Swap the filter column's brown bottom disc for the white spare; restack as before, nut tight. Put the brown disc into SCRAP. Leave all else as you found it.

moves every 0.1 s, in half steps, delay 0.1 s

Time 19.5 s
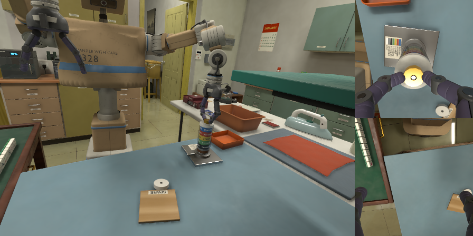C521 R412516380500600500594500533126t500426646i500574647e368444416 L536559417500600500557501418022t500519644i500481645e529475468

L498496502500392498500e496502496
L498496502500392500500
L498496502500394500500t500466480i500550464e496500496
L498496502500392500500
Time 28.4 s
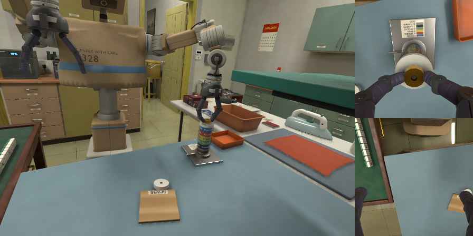C521 R412516380500600500594500533126t500426646i500574647e367444416 L536559417500600500590500544022t500520645i500481645e529474468

L498496502500392498500e495500493
L498496502500392500500
L498496502500392500500e495498493
L498496502500390500500
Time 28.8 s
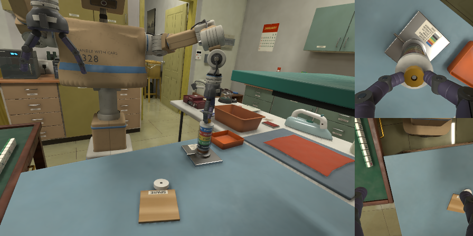C521 R412516380500600500594500533126t500426646i500574647e367444416 L536559417500600500533500595022t500520645i500481645e529475468

L498496502500388500500e494496495
L498496504500388500500
L496496504500390498500e496502496
L496496504500392500500
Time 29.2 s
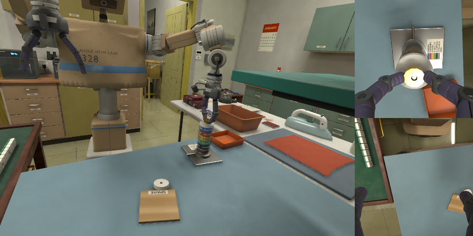C521 R412516380500600500594500534126t500426646i500574647e368444416 L536559417500600500455500589022t500520645i500481645e529474468

L496496504500406500500
L496496504500428500500
L496496504500460500500
L496496502500484500500
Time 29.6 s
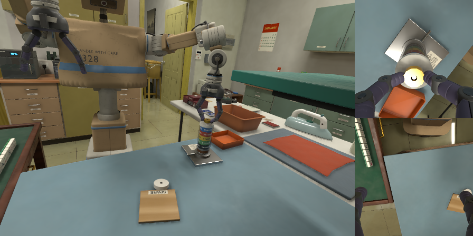C521 R413516380500600500594500533126t500426646i500574647e367444416 L536559417500600500410500543022t500520645i500481645e530476469

Le495494493
hold
hold
L496496504500504500500t500482493i500527488
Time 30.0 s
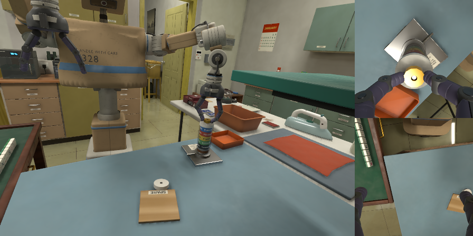C521 R412516380500600500594500533126t500426646i500574647e367444416 L536559417500600500407500536022t500520645i500481645e530476468

L496496504500508500500t500494498i500510497
L496496504500514500500t500501500i500499500
L496496504500526498500t500503500i500497500
L496496502500546498500t500505500i500496500
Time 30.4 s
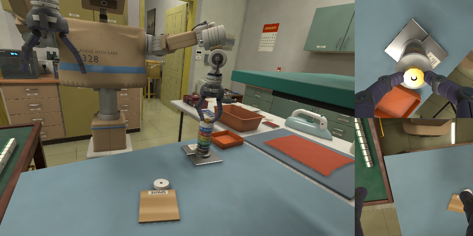C521 R412516380500600500594500533126t500426646i500574647e367444416 L536559417500600500409499541025t500521645i500480646e530476469

L498496502500568500500
L498498502500592500500t500502500e492484497
L498496502500606500500t500501500i500498500
L496496504500614500500i500498500
